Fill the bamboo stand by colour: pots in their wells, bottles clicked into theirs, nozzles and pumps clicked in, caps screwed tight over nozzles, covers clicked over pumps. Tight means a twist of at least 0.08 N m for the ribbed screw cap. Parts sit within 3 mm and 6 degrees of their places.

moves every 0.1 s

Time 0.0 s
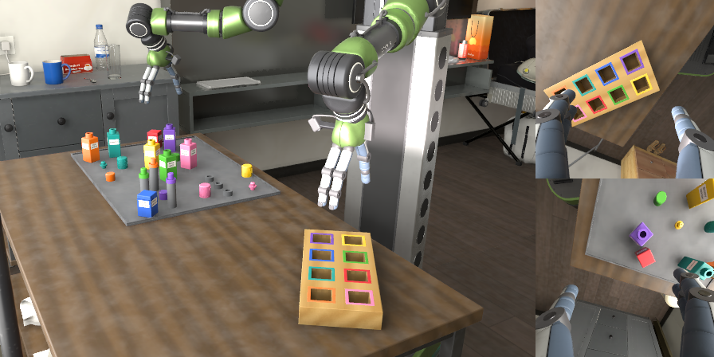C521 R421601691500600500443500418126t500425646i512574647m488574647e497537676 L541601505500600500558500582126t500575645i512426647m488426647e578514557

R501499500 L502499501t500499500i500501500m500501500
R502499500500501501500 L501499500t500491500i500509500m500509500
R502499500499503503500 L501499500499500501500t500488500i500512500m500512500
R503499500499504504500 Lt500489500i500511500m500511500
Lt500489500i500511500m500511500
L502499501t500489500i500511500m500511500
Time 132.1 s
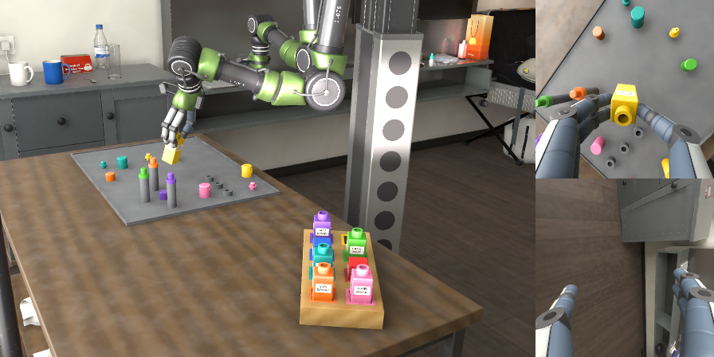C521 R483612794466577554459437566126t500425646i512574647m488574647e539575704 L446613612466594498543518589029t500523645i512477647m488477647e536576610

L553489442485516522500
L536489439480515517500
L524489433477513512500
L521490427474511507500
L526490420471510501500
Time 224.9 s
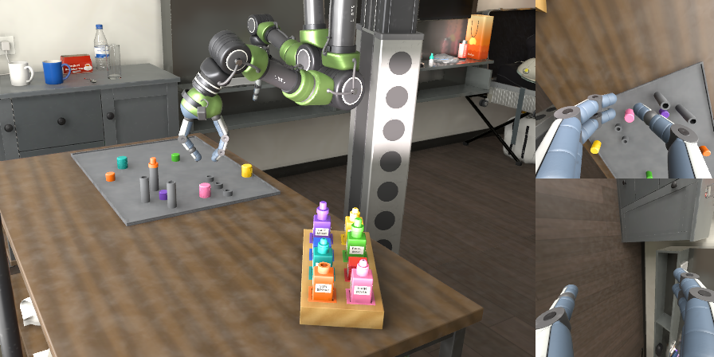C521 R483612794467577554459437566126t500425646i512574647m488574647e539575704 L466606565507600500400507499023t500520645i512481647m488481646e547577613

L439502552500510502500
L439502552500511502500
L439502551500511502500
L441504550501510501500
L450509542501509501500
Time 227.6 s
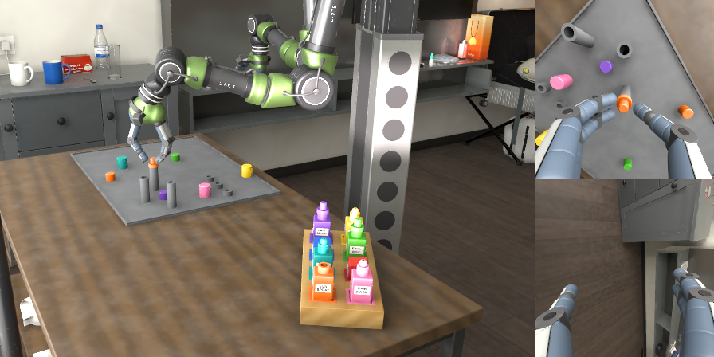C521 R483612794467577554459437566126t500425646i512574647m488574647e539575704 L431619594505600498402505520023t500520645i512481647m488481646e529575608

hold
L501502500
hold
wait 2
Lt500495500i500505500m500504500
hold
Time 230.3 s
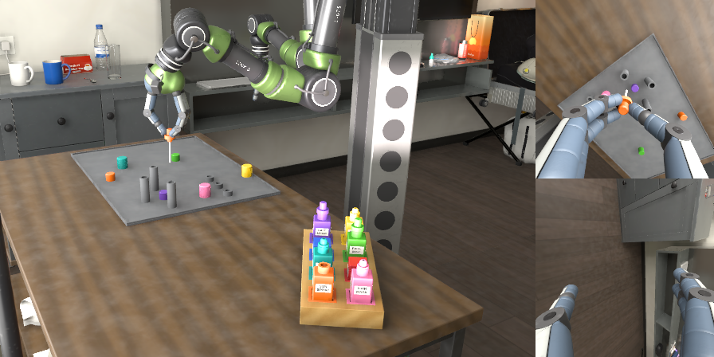C521 R483612794466577554459437566126t500425646i512574647m488574647e539575704 L448594571504600500401504517007t500512644i512488647m488488647e531576605

L548497436499497499500
L547497436499497499500
L548497436500497499500
L548497436500497500500
L548497435500497500500
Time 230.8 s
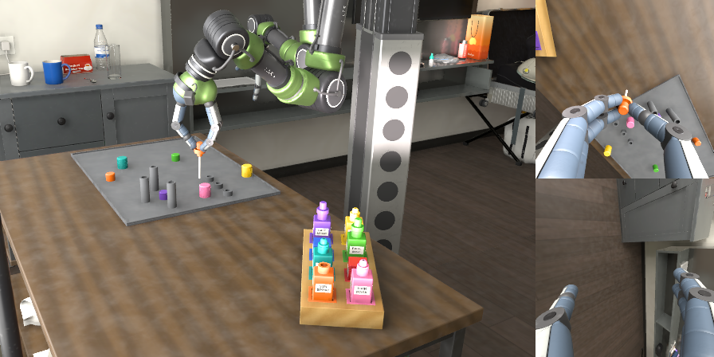C521 R483612794467577554459437566126t500425646i512574647m488574647e539575704 L468593543504600500401504512007t500512644i512488647m488488647e534576600

L548497435499497500500
L548497436499497499500
L548497436499497499500
L548496436500497499500
L548496436499497499500
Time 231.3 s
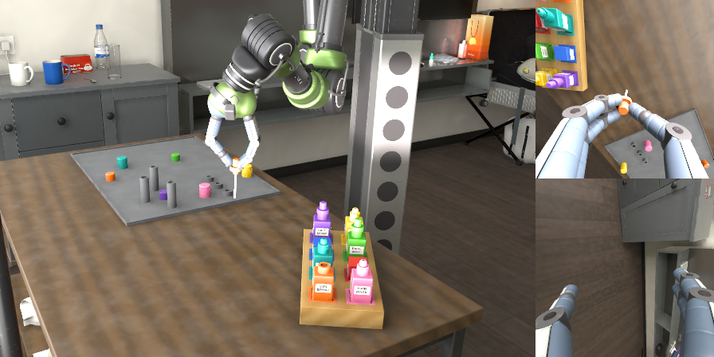C521 R483612794467577554459437566126t500425646i512574647m488574647e539575704 L489592515504600500400504507007t500512644i512488647m488488647e534573587

L547496436499497499500
L548496437499497500500
L548496436500497500500
L548496437500497500500
L547497437499497499500
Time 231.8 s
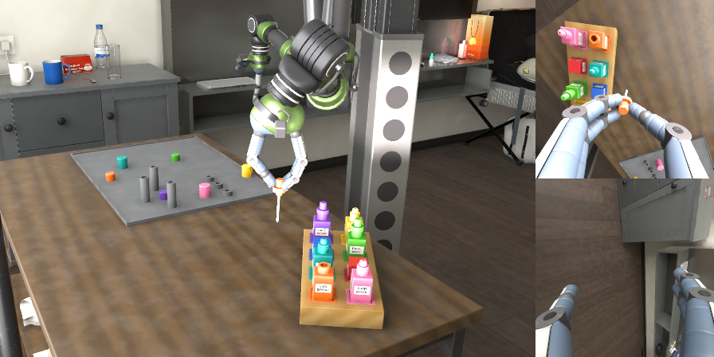C521 R483612794466577554459436566126t500425646i512574647m488574647e539575704 L510591486505600501400505503007t500512644i512488647m488488647e537566567

L547497438499497499500
L543501443
L536507454499498500500
L525513468
L513514484499499500500
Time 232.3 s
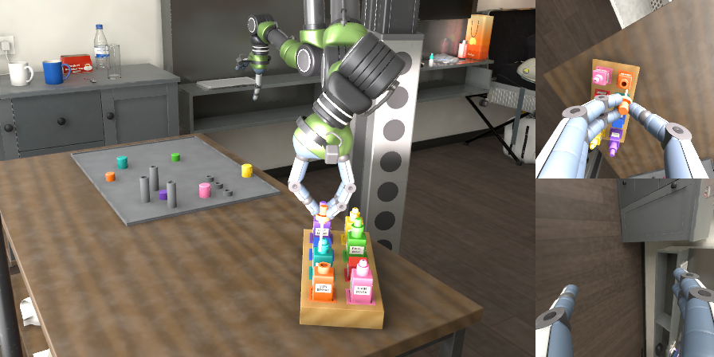C521 R483612794466577554459436566126t500425646i512574647m488574647e539575704 L526594464505600501400505500007t500512644i512488647m488488647e542554550

L505510494
L501505499t500495499i500506498m500506498
Lt500496499i500505498m500505498
hold
hold
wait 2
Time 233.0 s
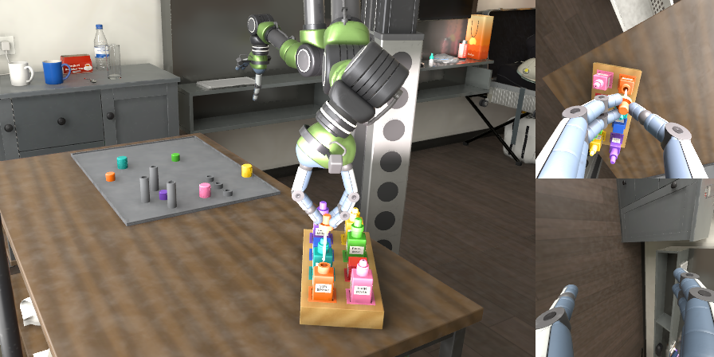C521 R483612794467577554459436566126t500425646i512574647m488574647e539575704 L527596463505600500400505499007t500513645i512488647m488488647e543553549

L500498503
hold
hold
hold
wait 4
L501501501499500499500
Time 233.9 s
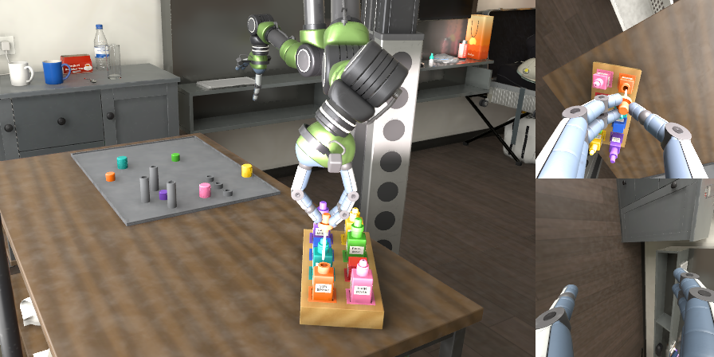C521 R483612794467577554459436566126t500425646i512574647m488574647e539575704 L527596464505600500400505499007t500513645i512488647m488488647e543554549

L501503501
L501505502499500499500
L501506502
L501506501
L501508501
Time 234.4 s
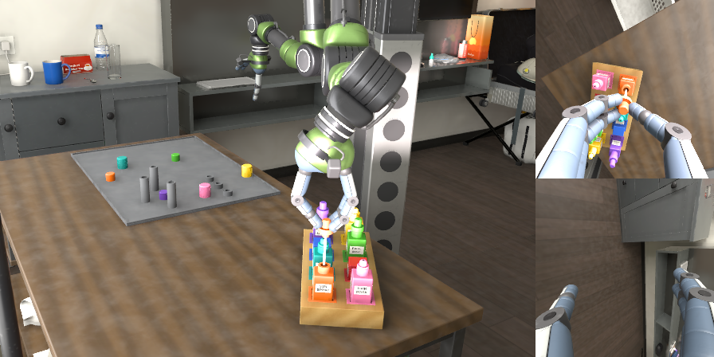C521 R483612794467577554459436566126t500425646i512574647m488574647e539575704 L527599464506600499400506499007t500513645i512488647m488488647e543554550

L500516501
L500526501
L500531501
L501529501
L501521501
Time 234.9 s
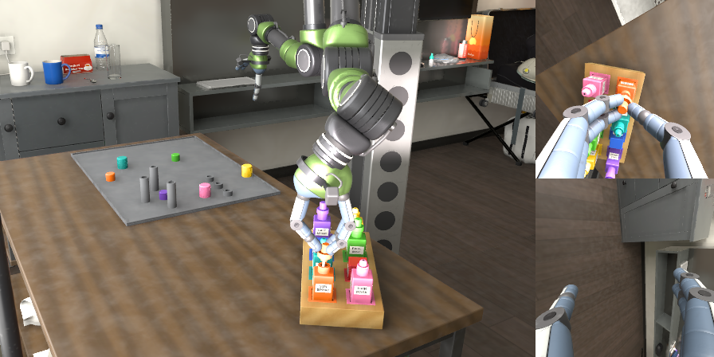C521 R483612794467577554459436566126t500425646i512574647m488574647e539575704 L527610464506600500400506499004t500511644i512490646m488489646e543555551

L501513501
L501507501
L500504501
L500502501
L500502501t500495498
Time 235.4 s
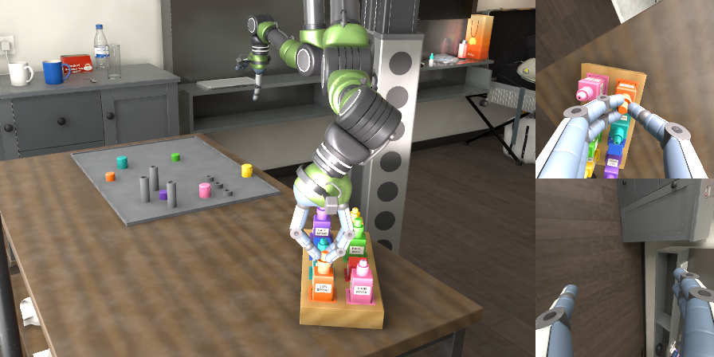C521 R483612794467577554459437566126t500425646i512574647m488574647e539575704 L527613464506600499400506499004t500511644i512491646m488490646e543555551

Li500503499m500504499
Lt500494498i500504499m500505499
hold
L501499501
L501485501m500505498
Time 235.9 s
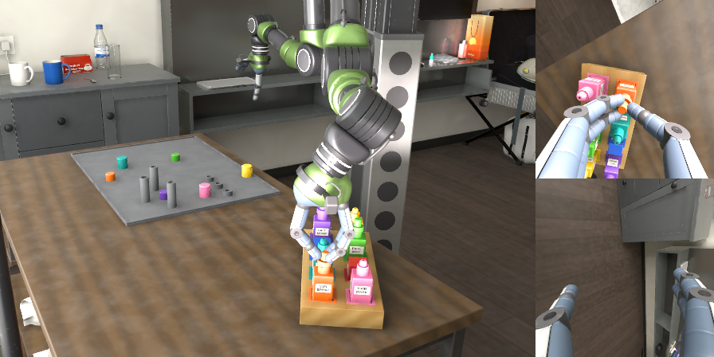C521 R483612794467577554459436566126t500425646i512574647m488574647e539575704 L527613464506600499400506499003t500511644i512491646m488490646e543555551

L501469501
L500455501t500495498i500503499
L500453502t500496499i500502499m500503499
L501465502
L501481501i500503499m500504499
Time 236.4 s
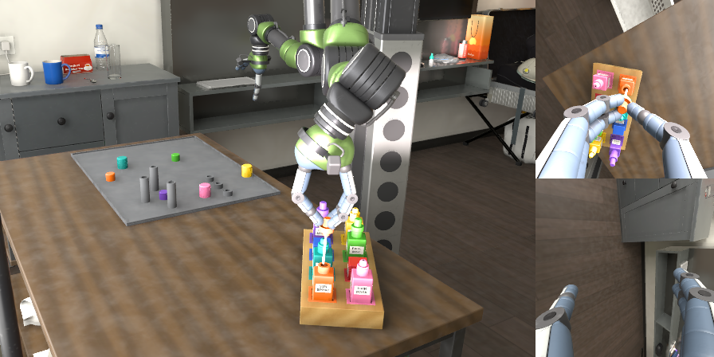C521 R483612794467577554459437566126t500425646i512574647m488574647e539575704 L527597464506600499400506499004t500511645i512490646m488490646e543554550

Li500503499
L500498501
hold
hold
hold
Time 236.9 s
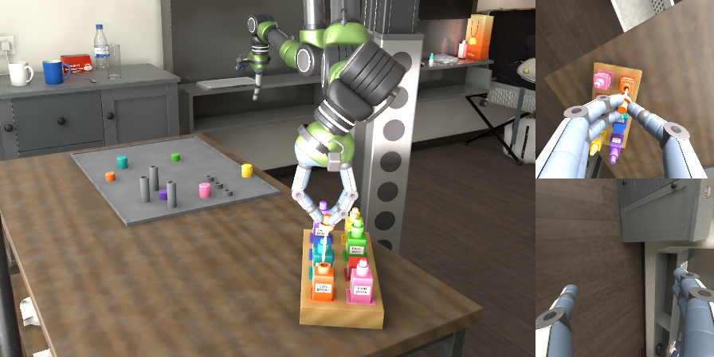C521 R483612794467577554459436566126t500425646i512574647m488574647e539575704 L527596464506600499400506499004t500511645i512490646m488490646e543554550

L500500501502500498500
L499502501503500496500
L499504501503500496500
L499505501
L501506501
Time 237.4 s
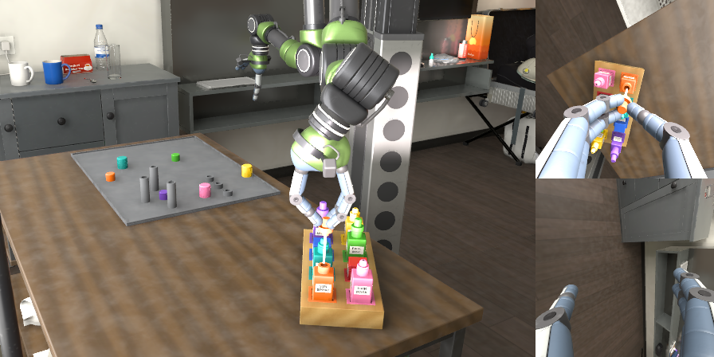C521 R483612794467577554459436566126t500425646i512574647m488574647e539575704 L526598464510599503401510500004t500511645i512490646m488490646e542553548

L501507501
L501516501
L501525501
L501531501
L501529501
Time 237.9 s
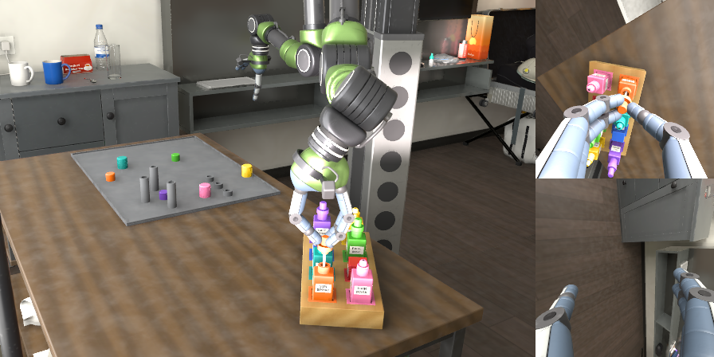C521 R483612794467577554459436566126t500425646i512574647m488574647e539575704 L526607464510599503401510500004t500511645i512490646m488490646e542553549

L500521501
L500512501
L500507501
L501505501
hold
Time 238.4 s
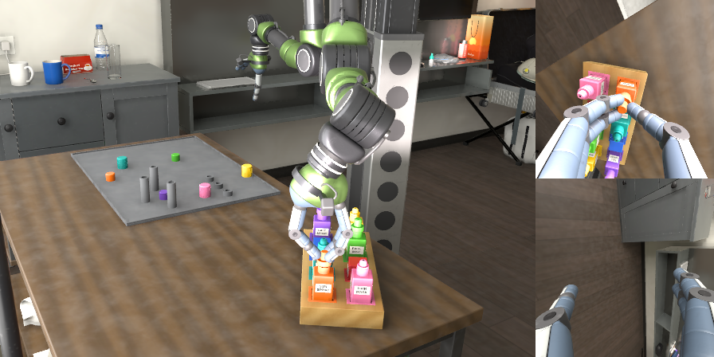C521 R483612794467577554459436566126t500425646i512574647m488574647e539575704 L526613464510599502401510500003t500511645i512491646m488490647e542554549

hold
hold
L500502502t500492496i500505498m500507497
L500505502t500490495i500507497m500509496
L501509503t500490495
L501512504i500508497m500509496
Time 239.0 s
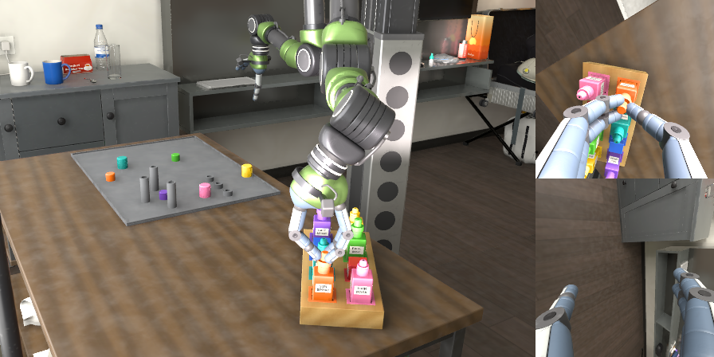C521 R483612794466577554459437566126t500425646i512574647m488574647e539575704 L527613464510599502401510500002t500510644i512491645m488490646e542553549

L501516505i500508498
L501518506
L500519506
hold
L500515505
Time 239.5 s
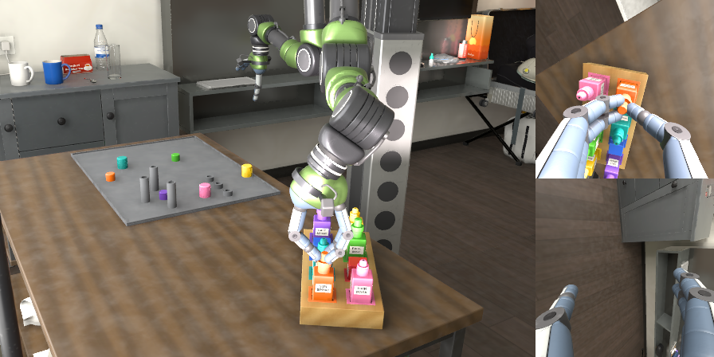C521 R483613795466577554459437566126t500425646i512574647m488574647e539575704 L527613464511599500401511499002t500510643i512491645m488490645e541554549

L500511504
L500508503
L500505502
L500504502
hold
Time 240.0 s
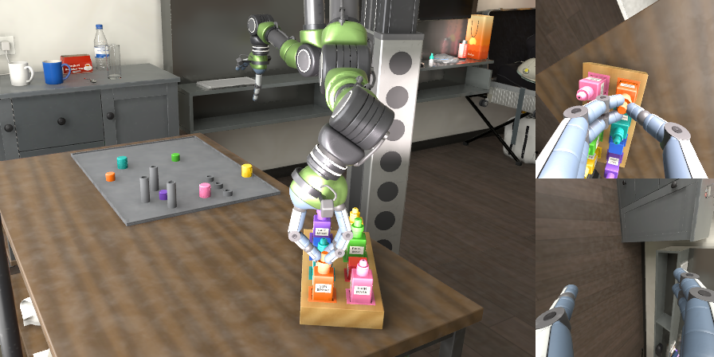C521 R483612794467577554459436566126t500425646i512574647m488574647e539575704 L527613464511599502401511499002t500510643i512491645m488491645e541554549

hold
L500502502t500492497i500507498m500507498
L500499502t500495499i500505499m500505499
L500497502t500497499i500503499m500504499
L500496502t500498500i500502500m500503500
L500495502t500499500m500502500
L500494502i500501500m500502499
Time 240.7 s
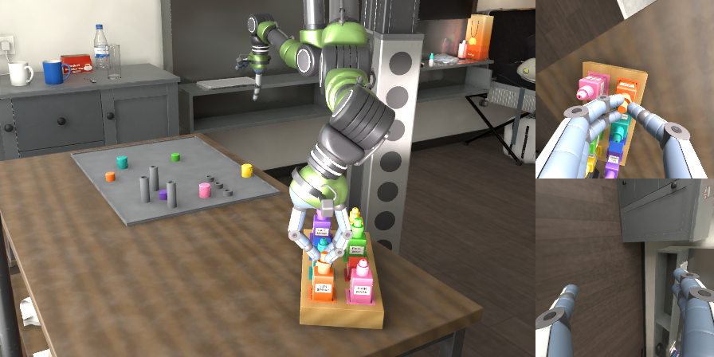C521 R483612794467577554459436566126t500425646i512574647m488574647e539575704 L526613464510599502401510500004t500511645i512490646m488490647e541554549

Lt500499500m500502499
L501497501m500501499
hold
Lt500499500
Li500501500
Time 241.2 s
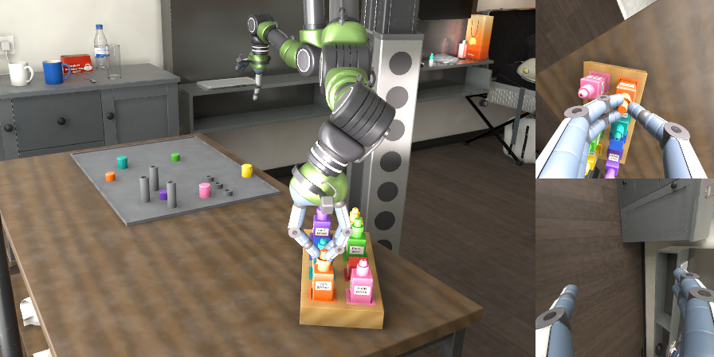C521 R483612794467577554459436566126t500425646i512574647m488574647e539575704 L526612464510599502401510500005t500512645i512490646m488490647e542554549

hold
hold
L500500501m500501500
L500501501
L500502501
Li500500499
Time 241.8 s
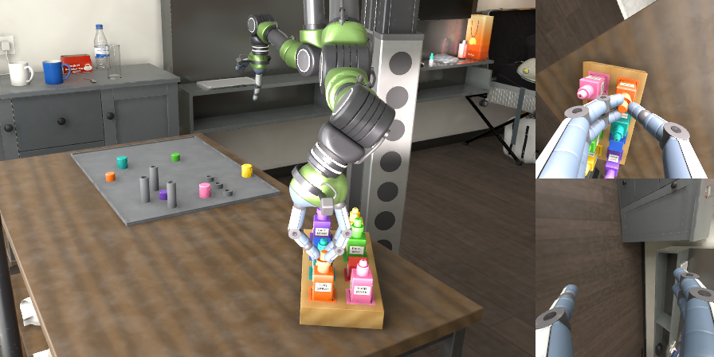C521 R483612794467577554459436566126t500425646i512574647m488574647e539575704 L526612464510599502401510500005t500512645i512490647m488489647e541554549

Lt500500499
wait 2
L501499501
Lt500499500
hold
Lt500499500m500501500
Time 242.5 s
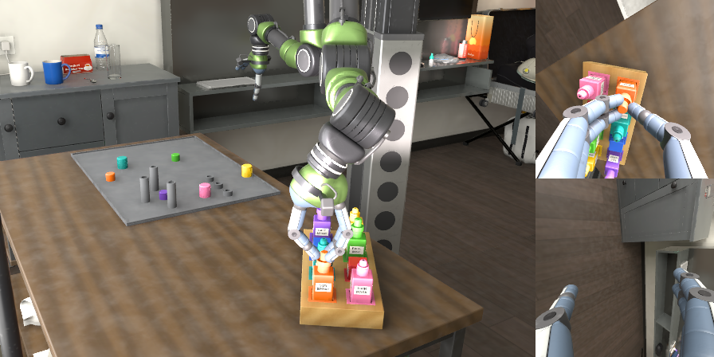C521 R483612794467577554459436566126t500425646i512574647m488574647e539575704 L526613464510599502401510500005t500512645i512490646m488489647e542554549

L501498501t500501500i500499500m500499500
L501498501499501501500t500503500i500498500m500498500
L502498501499502503500t500504500i500496500m500496500
L503498501499504504500t500505500i500495500m500495500
L504499502499504505500t500512501i500487501m500486500
L503499502498505505500t500513501i500485501m500485500
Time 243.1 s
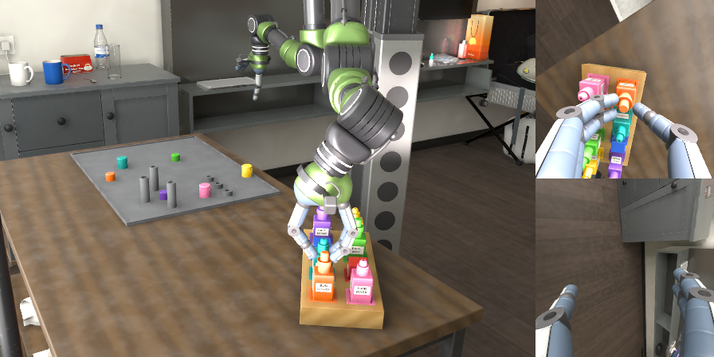C521 R483612794467577554459436566126t500425646i512574647m488574647e539575704 L527612464505600501400505504025t500522645i512480647m488480647e543554549

L502500502499504505500
L502504501t500505500
L501511501
L501517501t500501500
L501520501
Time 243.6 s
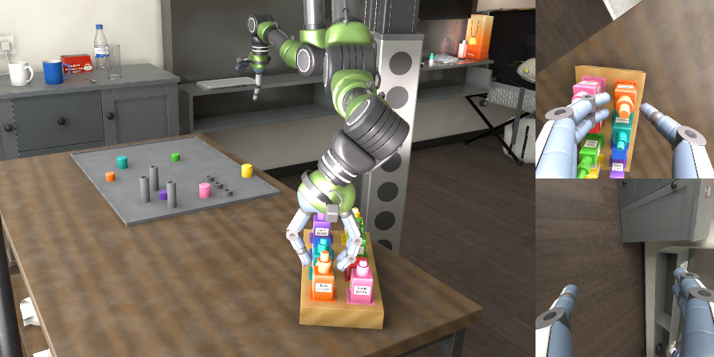C521 R483612794467577554459436566126t500425646i512574647m488574647e539575704 L527617464502600500400502507041t500529646i512472647m488471647e544554549

L501519501
L501515501499500500500
L500509501
hold
hold
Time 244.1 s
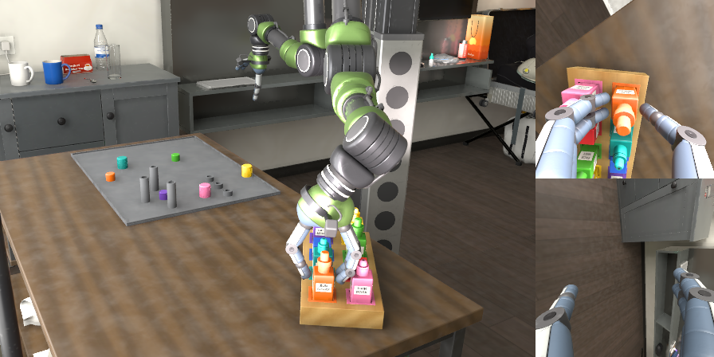C521 R483612794467577554459436566126t500425646i512574647m488574647e539575704 L527622464502600499400502507041t500529646i512472647m488471647e544553549

hold
Lt500495500i500505500m500505500
Li500506500m500506500
Lt500495500i500506500m500506500
Lt500495500i500506500m500506500
Lt500499499i500502499m500501499
L501499501t500489496i500509497m500508497
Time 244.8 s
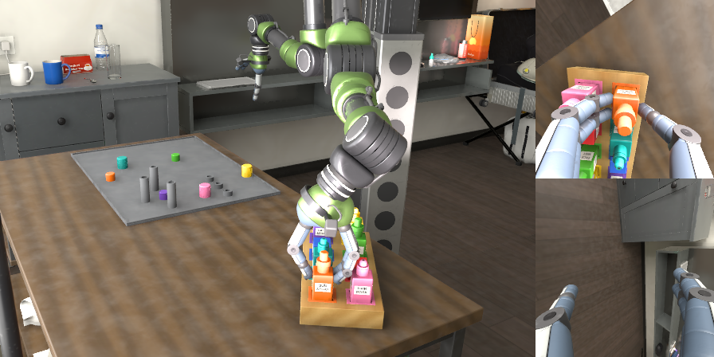C521 R483612794467577554459436566126t500425646i512574647m488574647e539575704 L527622464502600499400502507031t500525646i512477647m488477647e544553549

Lt500479491i500516494m500516494
Lt500472487i500522491m500521492
Li500522492
L500496501t500475489m500521492
L500495501
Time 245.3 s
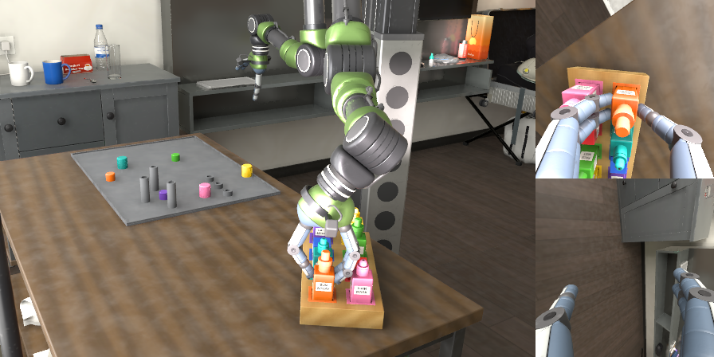C521 R483612794467577554459436566126t500425646i512574647m488574647e539575704 L527622464502600499400502507028t500522644i512477646m488477646e544553549

L500494501
L501495501
hold
hold
L500499501
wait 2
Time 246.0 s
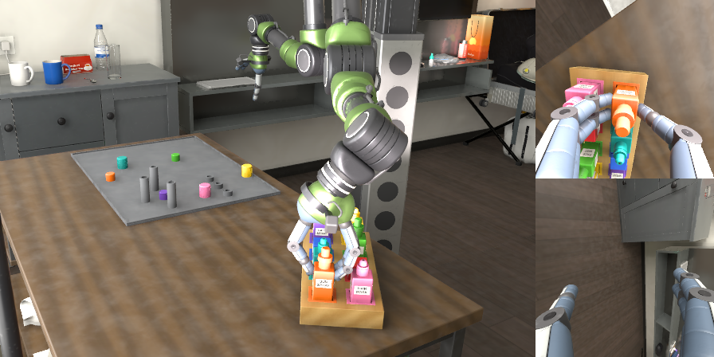C521 R483612794467577554459436566126t500425646i512574647m488574647e539575704 L527620464502600499400502507028t500522644i512477646m488477646e544554549

hold
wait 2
L500502501501500499500
L500504501501500498500
L500504501
L500503501
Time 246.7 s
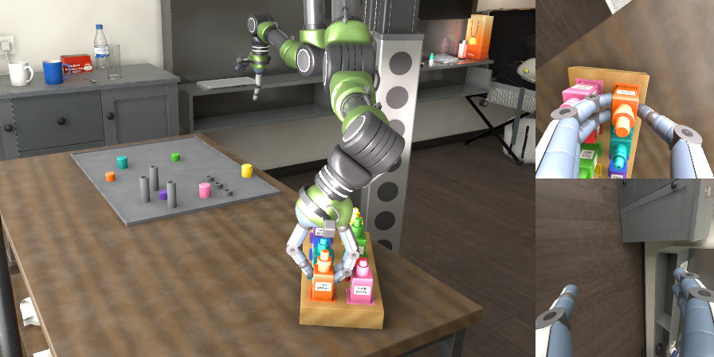C521 R483612794467577554459436566126t500425646i512574647m488574647e539575704 L527622464504600500400504507028t500522644i512477646m488477646e543553548

L501502501
hold
L501502502
L500505502
L501509503
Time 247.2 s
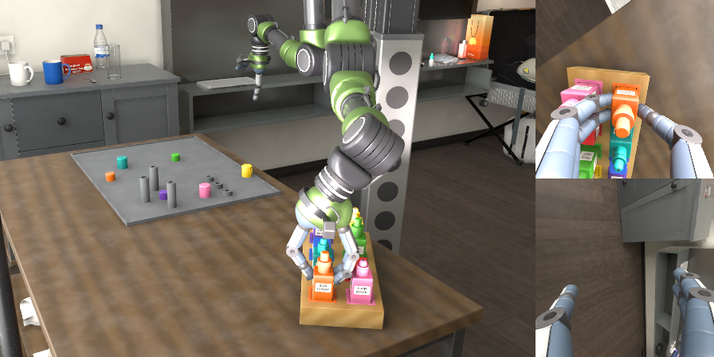C521 R483612794467577554459437566126t500425646i512574647m488574647e539575704 L527623464504600500400504507027t500522644i512477646m488477646e543553548

L501513504
L501517505
L501521506
L501521506
hold
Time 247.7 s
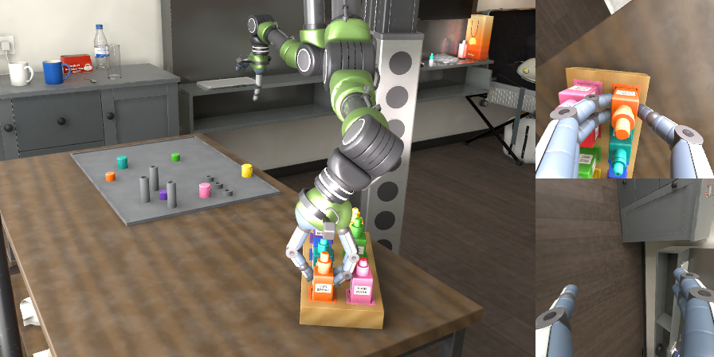C521 R483613795466577554459437566126t500425646i512574647m488574647e539575704 L527623464504600498400504507027t500522643i512477646m488477645e543553548

L501515505
L501510503
L501506502
L501503501
hold
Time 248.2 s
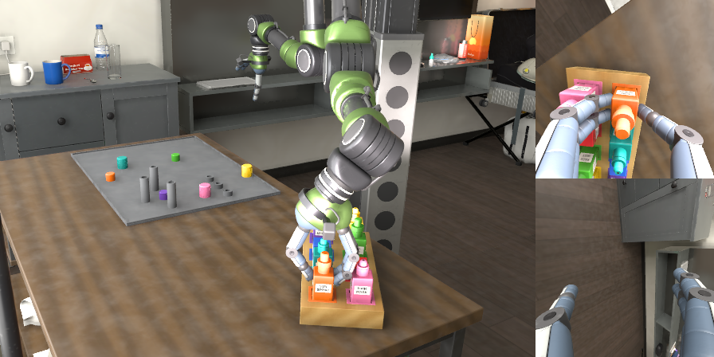C521 R483612794467577554459437566126t500425646i512574647m488574647e539575704 L527623464504600500400504507027t500522643i512477646m488477645e543553548

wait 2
L501501501t500477491i500520493m500519494
L501499501t500483495i500515496m500514497
L501498501t500489497i500510497m500510498
L500496501t500492499i500507499m500507499
L500496501t500494499i500506499m500505499
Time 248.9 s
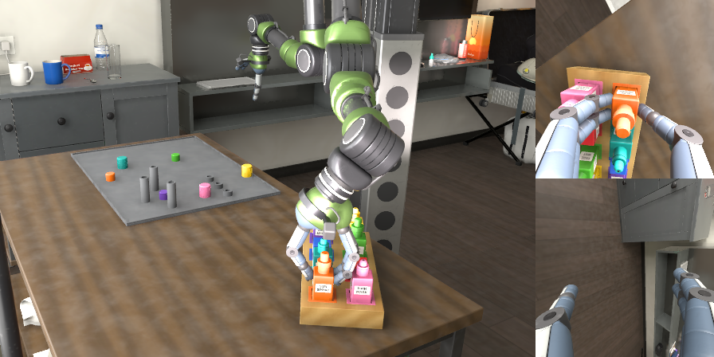C521 R483612794467577554459436566126t500425646i512574647m488574647e539575704 L527623464504600500400504507029t500523644i512477646m488477646e543553548

L500495501t500495499i500504499m500504499
Lt500496499i500504499m500504499
Lt500497500i500503499m500503499
Lt500498500
Lm500502500
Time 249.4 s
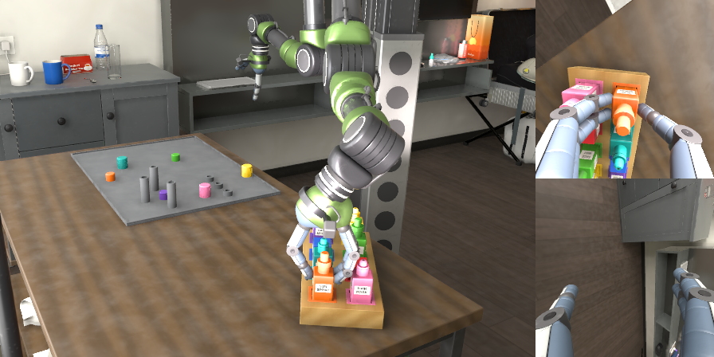C521 R483612794467577554459436566126t500425646i512574647m488574647e539575705 L527622464504600500400504507031t500524645i512476647m488476647e543553548

Li500502500
Lt500498500m500502500
Lt500499500i500501500m500501500
L501497501t500501500i500500499m500500499
L501496501t500502500i500498500m500498500
L501494501t500504500i500497500m500497500
L501484501t500504500i500496500m500496500
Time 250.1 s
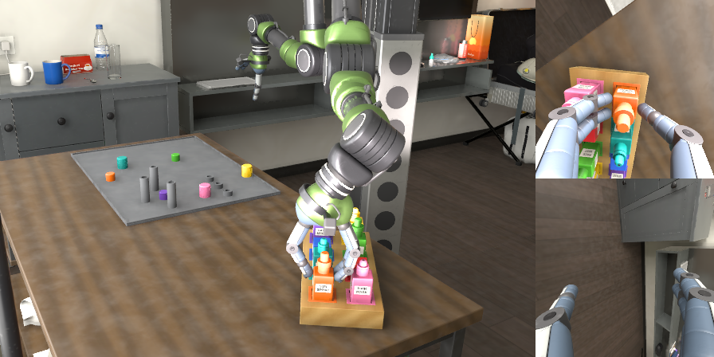C521 R483612794467577554459436566126t500425646i512574647m488574647e539575704 L527621464504600500400504507035t500527646i512474647m488474647e543553548

L500471503
L496454509
L490446520500499500500
L481458539500498500500
L472479557
